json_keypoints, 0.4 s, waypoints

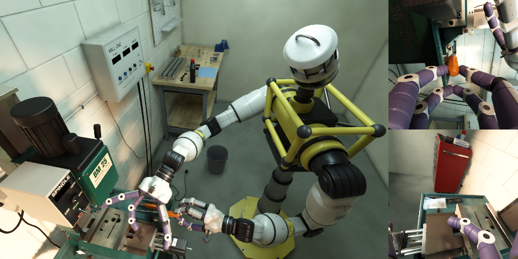R 854 426 185, 50 74 -45, 87 -41 28, 202, tips 29 -158 208, 29 164 206, -29 -3 223, -29 -164 206. L 665 274 51, 92 -38 -13, 9 -13 99, 20, tips 30 23 234, 29 -23 234, -29 -9 233, -29 9 233. Camera 595 816 1065, -1 -76 -64, -100 2 0
{"right": {"points": [794.2, 336.3, 238.2, 757.7, 471.3, 153.7, 950.0, 379.8, 215.4], "thumb": [29.5, -158.4, 208.0], "index": [29.5, 163.7, 206.1], "middle": [-29.5, -3.3, 222.7], "ring": [-29.5, -163.7, 206.2]}, "left": {"points": [554.9, 318.8, 66.5, 666.7, 271.0, 70.3, 663.1, 276.2, 30.7], "thumb": [29.5, 23.0, 233.6], "index": [29.5, -22.8, 233.9], "middle": [-29.5, -9.3, 233.2], "ring": [-29.5, 9.1, 233.3]}}

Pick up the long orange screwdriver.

{"right": {"points": [793.8, 336.5, 238.4, 757.4, 471.5, 153.9, 949.7, 380.0, 215.7], "thumb": [29.5, -158.2, 208.3], "index": [29.5, 163.9, 206.6], "middle": [-29.5, -3.8, 222.8], "ring": [-29.5, -163.9, 206.6]}, "left": {"points": [518.4, 324.2, 76.6, 630.5, 279.8, 73.0, 630.6, 289.1, 49.6], "thumb": [29.5, -6.6, 219.1], "index": [29.5, 21.5, 211.3], "middle": [-29.5, 32.3, 208.6], "ring": [-29.5, -32.0, 208.3]}}
